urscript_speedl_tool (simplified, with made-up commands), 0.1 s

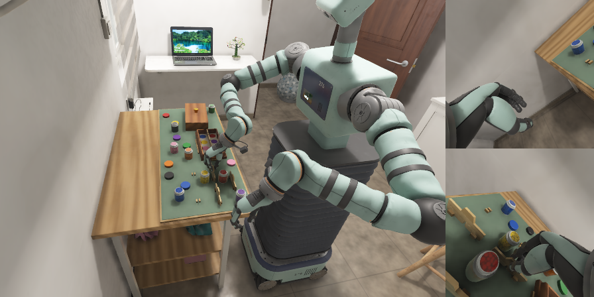R -1 645 727, 0 100 0, -98 0 -22, 1, tips 13 31 106, 21 45 106, 6 45 107. L 91 548 406, 0 100 0, 92 0 40, 21, tips 13 -23 105, 20 -56 106, 5 -56 105. Base. Camera 695, 4 60 80, 100 -6 0

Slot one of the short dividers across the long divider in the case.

right: speedl(in_tool([0.000, 0.000, 0.000, 0.00, 0.00, 0.00]), a=5)
right: rq_move(255)
right: set_thumb([0.000, 0.024, -0.008])
right: set_index([0.000, 0.000, 0.000])
right: set_middle([-0.004, -0.009, -0.003])
left: speedl(in_tool([0.000, 0.000, 0.000, 0.00, 0.00, 0.00]), a=5)
left: rq_move(190)
left: set_thumb([0.000, 0.000, 0.000])
left: set_index([0.000, 0.000, 0.000])
left: set_middle([0.000, 0.000, 0.000])
set_base([0.000, 0.000, 0.00])
